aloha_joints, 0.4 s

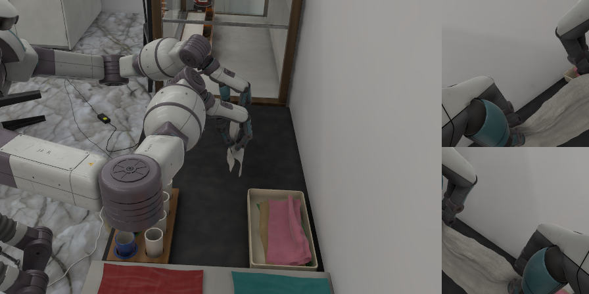R joints 122 38 -91 111 44 -85 86, 799 -77 176, 17 -4 -98, 97 -18 18, 0, tips 19 46 153, 25 64 154, 6 62 154. L joints 90 35 -46 103 44 -77 30, 848 96 175, 16 -6 -98, -93 32 -17, 0, tips 23 -47 155, 31 -64 155, 6 -60 154. Torso joints 387. Base. Camera 483 -1104 927, 21 79 -58, 97 -22 5
[1.570, 0.606, -0.808, 1.790, 0.769, -1.344, 0.528, 0.00, 0.023, -0.047, 0.155, 0.031, -0.064, 0.155, 0.006, -0.060, 0.154, 2.127, 0.667, -1.580, 1.935, 0.766, -1.487, 1.492, 0.00, 0.019, 0.046, 0.153, 0.025, 0.064, 0.154, 0.006, 0.062, 0.154, 0.387, 0.000, 0.000, 0.000]

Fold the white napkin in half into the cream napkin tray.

[1.586, 0.494, -0.850, 1.747, 0.630, -1.298, 0.592, 0.00, 0.025, -0.080, 0.141, 0.028, -0.043, 0.147, 0.007, -0.053, 0.150, 2.119, 0.784, -1.588, 1.944, 0.682, -1.390, 1.439, 0.00, 0.024, 0.072, 0.143, 0.029, 0.046, 0.146, 0.007, 0.054, 0.150, 0.388, 0.000, 0.000, 0.000]
